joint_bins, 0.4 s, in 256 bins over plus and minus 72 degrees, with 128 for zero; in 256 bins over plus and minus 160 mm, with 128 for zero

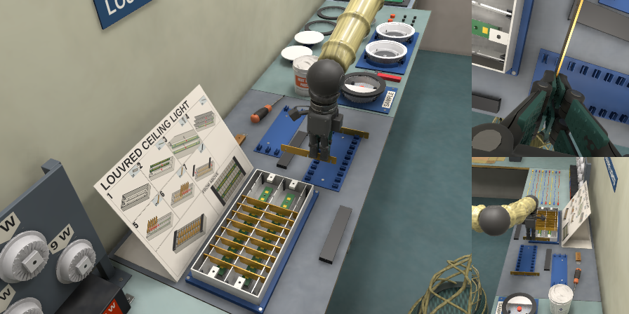R joints 108 36 61 117 95 68 -96, 630 -77 100, 0 0 -100, -12 -99 0, 1. Torso joints 606. Camera 515 742 812, 31 -69 -66, -94 -34 -8

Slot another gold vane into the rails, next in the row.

124 111 133 113 132 129 131 0 128
